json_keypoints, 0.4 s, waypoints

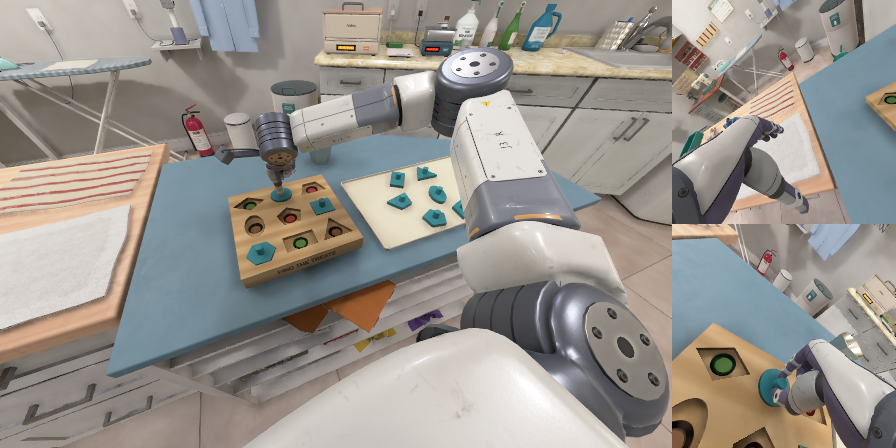R 620 -177 1006, 3 -1 -100, 97 -25 3, 6, tips 16 31 124, 15 61 126, 6 44 65, -10 42 57, -21 41 52. L 524 218 1253, 0 0 -100, -100 0 0, 96, tips 15 12 123, 21 -106 124, 4 -106 125, -13 -107 122, -28 -104 102. Base. Camera 117 -43 1392, 58 -37 -73, -53 -84 0
{"right": {"points": [616.6, -175.5, 1125.7, 607.2, -173.4, 1005.4, 632.6, -180.1, 1006.2], "thumb": [16.2, 31.2, 124.3], "index": [15.3, 60.9, 126.2], "middle": [6.3, 44.1, 64.6], "ring": [-9.9, 42.4, 57.3], "little": [-21.5, 40.7, 52.3]}, "left": {"points": [523.6, 218.5, 1373.2, 465.5, 218.3, 1253.2, 581.5, 218.4, 1253.1], "thumb": [15.0, 12.0, 123.1], "index": [21.1, -105.6, 124.2], "middle": [4.0, -106.2, 125.3], "ring": [-12.6, -106.9, 121.5], "little": [-28.2, -104.4, 102.2]}, "base": [0.0, 0.0, 0.000]}

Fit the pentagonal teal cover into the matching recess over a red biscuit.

{"right": {"points": [616.8, -175.7, 1123.1, 602.8, -172.7, 1002.7, 637.4, -181.8, 1003.7], "thumb": [15.1, 25.4, 124.4], "index": [15.1, 68.6, 125.2], "middle": [6.3, 43.1, 69.1], "ring": [-9.9, 41.4, 61.3], "little": [-21.5, 40.2, 54.7]}, "left": {"points": [523.6, 218.6, 1373.1, 465.5, 218.4, 1253.2, 581.5, 218.5, 1253.1]}}
